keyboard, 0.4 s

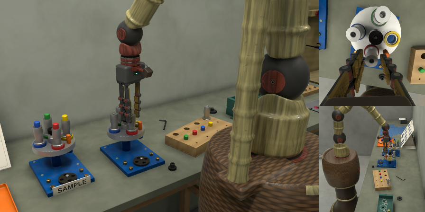R -90 443 1028, 0 100 0, 65 0 76, 36. Base. Camera 618, 0 37 93, 100 -1 0

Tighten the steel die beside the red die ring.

> w1 q45
